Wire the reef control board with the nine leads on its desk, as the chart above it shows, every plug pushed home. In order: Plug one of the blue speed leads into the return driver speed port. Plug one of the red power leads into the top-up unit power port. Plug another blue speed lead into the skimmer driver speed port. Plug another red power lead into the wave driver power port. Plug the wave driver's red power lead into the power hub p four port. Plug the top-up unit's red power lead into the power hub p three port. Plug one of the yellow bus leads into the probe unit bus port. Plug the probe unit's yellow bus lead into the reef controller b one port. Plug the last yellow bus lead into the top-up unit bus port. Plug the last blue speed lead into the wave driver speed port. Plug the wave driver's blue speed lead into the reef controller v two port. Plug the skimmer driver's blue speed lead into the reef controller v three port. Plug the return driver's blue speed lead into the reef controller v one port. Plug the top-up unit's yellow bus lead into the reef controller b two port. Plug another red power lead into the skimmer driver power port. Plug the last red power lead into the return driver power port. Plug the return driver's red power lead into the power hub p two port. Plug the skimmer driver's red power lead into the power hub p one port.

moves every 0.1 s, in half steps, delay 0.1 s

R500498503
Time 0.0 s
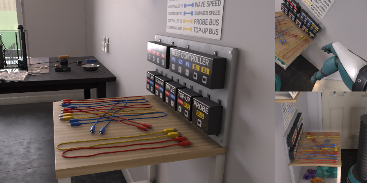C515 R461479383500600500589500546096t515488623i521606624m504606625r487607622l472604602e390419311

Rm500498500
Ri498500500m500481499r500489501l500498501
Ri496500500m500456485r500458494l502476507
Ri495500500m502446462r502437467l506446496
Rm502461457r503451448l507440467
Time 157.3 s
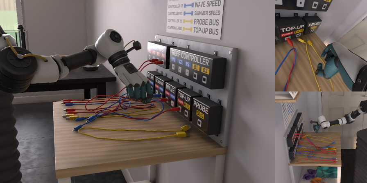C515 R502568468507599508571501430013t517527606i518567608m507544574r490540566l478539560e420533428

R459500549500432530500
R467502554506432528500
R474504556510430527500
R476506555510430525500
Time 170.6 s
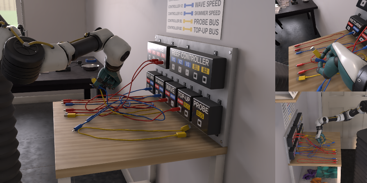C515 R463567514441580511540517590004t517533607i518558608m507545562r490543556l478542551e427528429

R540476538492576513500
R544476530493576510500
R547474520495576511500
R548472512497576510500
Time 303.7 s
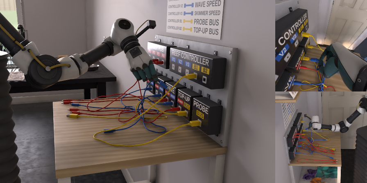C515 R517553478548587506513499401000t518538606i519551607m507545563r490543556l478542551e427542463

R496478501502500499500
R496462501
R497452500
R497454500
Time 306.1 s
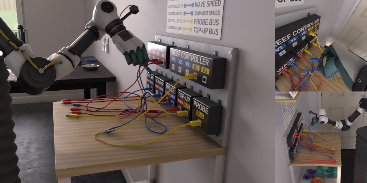C515 R505541482532592522555501416000t518538606i519550607m507545563r490543556l478542551e426543452

R470528530499426518500
R472536533500426520500
R475542533501426522500
R476546532501426522500
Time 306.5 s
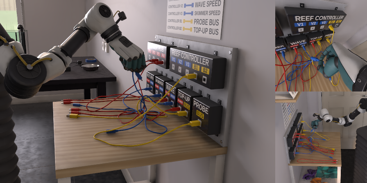C515 R498549489506595530588509454000t518538607i519550607m507545563r490543556l478542551e425540434

R476544528503426520500
R472544523506426518500
R469540515506426515500
R467536509508426511500
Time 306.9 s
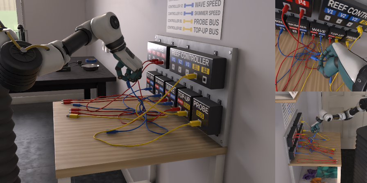C515 R491558494478594527597522504000t518538607i519550607m507545563r490543556l478542551e428530419

R464532504510426510500
R460530497511428509500
R462530488514428509500
R467532479519430509500
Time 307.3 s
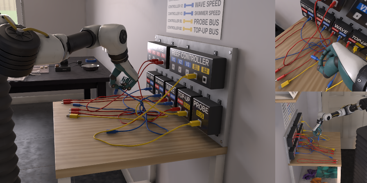C515 R483565493460590516581526553000t518538607i519550607m507545563r490543556l478542551e430519410

R478536469522438506500
R489540461524446502500
R498544457526456498500
R503550456526462496500
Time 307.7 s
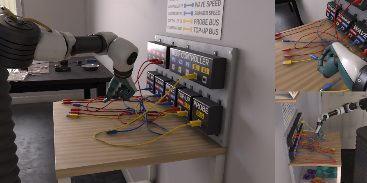C515 R479572488452587510553520582000t518538607i519551607m507545563r490543556l478542551e432514407

R507564455524468492500
R507570462520474490500
R508564477514484492500
R507550490
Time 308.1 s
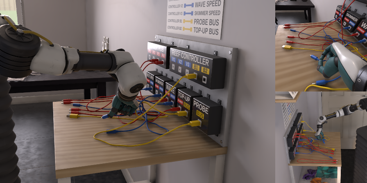C515 R480586478453587514532502595000t518538607i519551607m507545563r490543556l478542551e430519410

R503528498
hold
hold
R498496501
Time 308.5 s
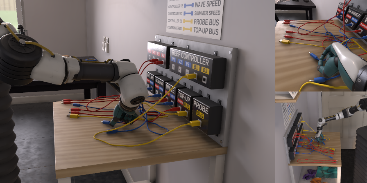C515 R481592478454587515531500595000t518538607i519551607m507545563r490543556l478542551e429525415

Rt501511493i502491493m500500501r500500501
Rt500502498i500501498m500500502r500500503l500499501
Rt499493500i498512500m499500506r500498507l500499505
Rt499490501i498515501m499499509r500498508l501498507
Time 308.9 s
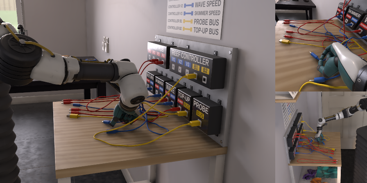C515 R481592478454587515531500595000t518538606i519552607m507545565r490543558l478541552e429525415

Rt499489501i498513501m500499508
Rt499495500i499505500m500499504r500499503l501499503
Ri500501500m500500502
Rl500500501
R498488501
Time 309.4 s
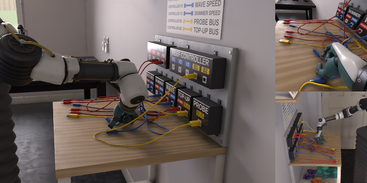C515 R481592478454587515531500595012t517527607i517566608m506543574r490540566l479539559e429525415

R500476503
R504460499499502498500
R510450497500506500500
R509458496500506500500
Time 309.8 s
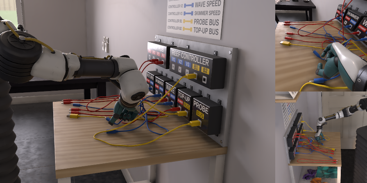C515 R482588478454588515531500595013t517528607i517567608m506544574r490540566l479539559e430522413

R504476499
hold
hold
hold
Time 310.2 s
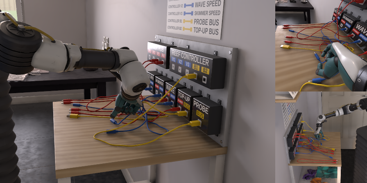C515 R483583477455588516534500594013t517528607i517567608m506544574r490540566l479539559e432517410

hold
R498504507500514500500i500501500
R496510515500528500500
R494516519500536500500
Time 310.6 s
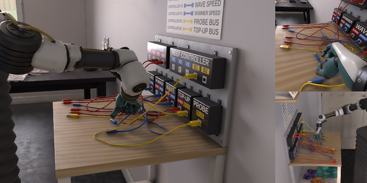C515 R483583478455588517537500593013t517528607i517567608m506544574r490540566l479539559e431517409

R494516519500536500500
R494514519500536500500
R493514520502534499500
R489522518502522499500
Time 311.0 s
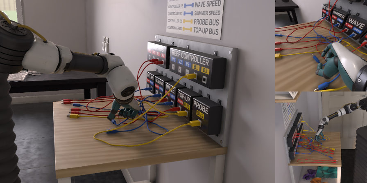C515 R483587482460587528558500581013t517528607i517567608m506544574r490540566l479539559e428516405

R486528515
R488526511
R493520508
R498514504
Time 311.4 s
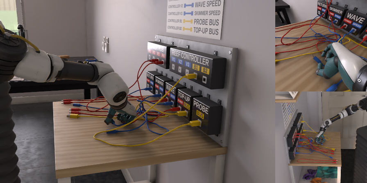C515 R481592485463587533566500575013t517528607i517567608m506544574r490540566l479539559e423521405

R498508501
Rr500501501
hold
R498504501498500501500i500499500
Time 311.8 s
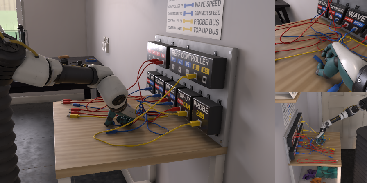C515 R481594485464588533566499575013t517527607i517568608m506544574r490540566l479539559e422524406

hold
hold
Rt500499500
R498502501t500505500i500495500
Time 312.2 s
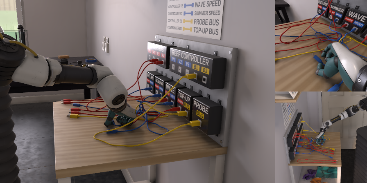C515 R481594485465588532566499575013t517527606i517567608m506544574r490540566l479539559e422524406

hold
Ri501495500
Ri501495500
Ri501494500
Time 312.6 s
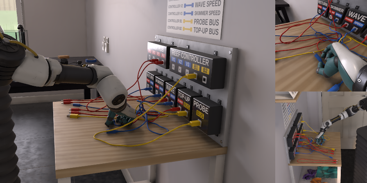C515 R481594485465588532566499575006t517532606i518562608m506544574r490540566l479539559e422524406

Rt500502500i500494500
Rt500503500i500494500
Rt500499500i500498499
Rt501506497i502493496m500500499r500500499l500500499
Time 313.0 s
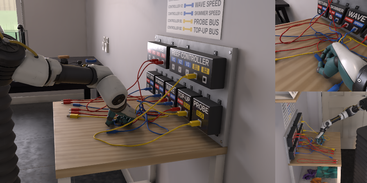C515 R481594485465588532566499575002t517533607i518557609m506544574r490540566l479539559e422524406

Rt502512493i503487492m500500497r500500497l500500497
Rt502516491i503485490l501500497
Rm500500497r500500497
R496496501t501515492i503486491m500500497r500500497l501501498
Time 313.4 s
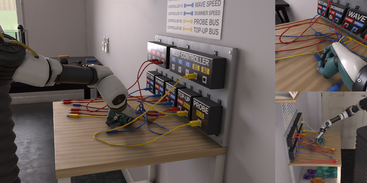C515 R481594485465588532566499575000t518535606i519555607m506544571r490540564l479539557e422524406

R496486501m500500497l500500498
R497474500m500500497r500500497l500500498
R502464499t501511494i502489494m500500497r500500497l500500498
R505454496t501507497i501493497m500500497l500501498
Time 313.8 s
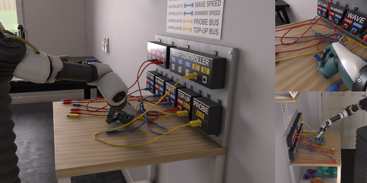C515 R481591485464588532566500575000t517535606i519555607m506544567r490540560l479540554e423521405

R509446491m500500497r500501497l500501498
R508452494m500500497l500501498
R503472498m500501498
R498490501r500501499l500501499
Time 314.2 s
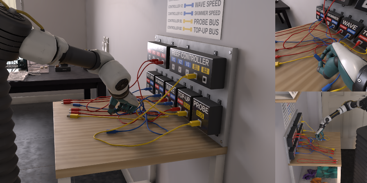C515 R483583483464588532566500575000t517535607i519555608m506544564r490541557l478541552e429508401

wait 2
Rr499501499
hold
R498498504
hold
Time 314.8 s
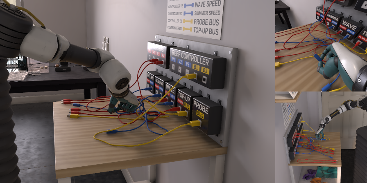C515 R483582483464588532566500575000t517535607i519555608m506545563r490542556l478542551e430507401

hold
hold
R497502500500484500500
R495506496500468500500
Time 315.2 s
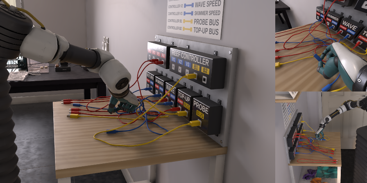C515 R483582483464588532565500576000t517535607i519555608m506545563r489542556l478542551e429507401

R494508495500460500500
R494506495500460500500
R492506496500460500500
R492506496500460500500r500501500
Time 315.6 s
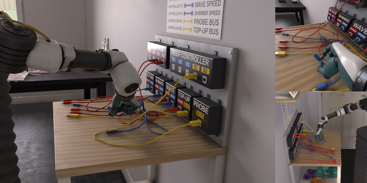C515 R482584482456587521543499590000t517535607i519555608m506545563r489542556l478542551e430516407

R491508494500460500500
R491508494498458501500
R492508493498458501500
R494506495500460500500t502509496i502491496
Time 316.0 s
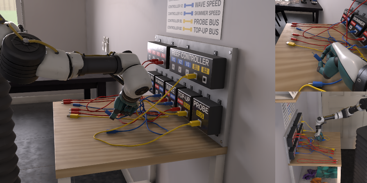C515 R480586480452587508516500599000t517535607i519555608m506545563r490543556l478542551e431524417

R491506494499460498500t501508496i501492496
R491508494497462500500t502510495i502491495
R493518498498476501500t502509495
R496528498500490500500t502511494i502490494
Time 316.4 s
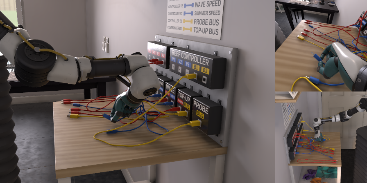C515 R479589478452587495489500599000t517534607i520555608m506545563r490543556l478542551e434529429

R497526500t501510495i499491495
R497516500t501508496i497492496
R497506500
Ri501492496
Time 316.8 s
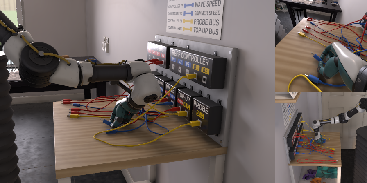C515 R479594478452587494487500599000t516534607i519554608m506545563r490543556l478542551e434532434

Rt502509496
Rt502510495i502491495
Rt502509496i502492496
Rt502507496i501494496l500500501
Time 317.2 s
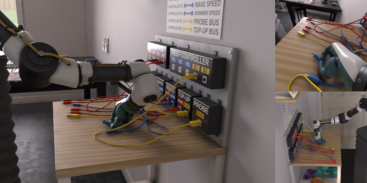C515 R479594478452588494487500599000t516534607i519555608m506545563r490543556l478542551e434532435

Rt501502499i499501498m500499505r500500503
Rt501496500i499509499m500501507r501496506l501498504
Rt501493500i499511500m500499509r501496507l501497507
Rt500493500i498509500r500499507
